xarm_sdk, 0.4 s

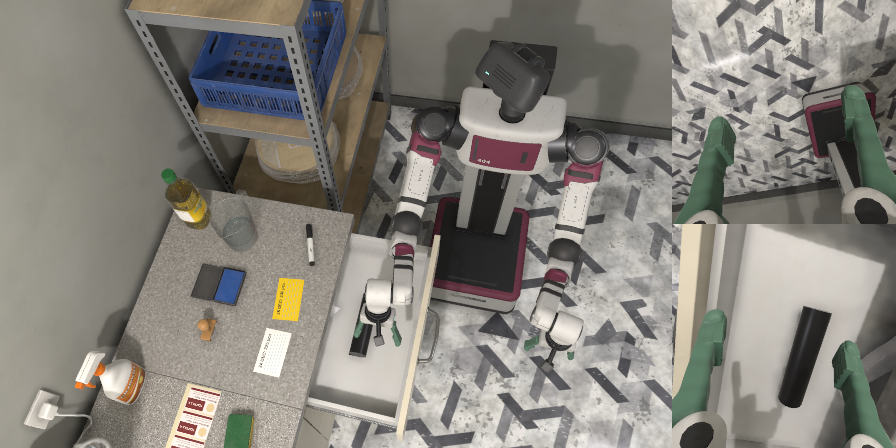R 643 -252 167, 26 0 -97, -1 -100 0, 100. L 562 212 100, 0 0 -100, 0 -100 0, 100. Camera 1061 -80 1742, -41 -21 -89, -24 96 -11
right.set_servo_cartesian([642.8, -252.0, 166.8, -179.7, -15.2, -0.4])
right.set_gripper_position(850)
left.set_servo_cartesian([561.8, 211.9, 99.6, -180.0, 0.1, 0.0])
left.set_gripper_position(850)

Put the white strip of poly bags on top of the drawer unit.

right.set_servo_cartesian([643.1, -252.1, 160.7, -179.7, -15.2, -0.4])
left.set_servo_cartesian([562.0, 212.0, 94.4, -180.0, 0.0, 0.0])
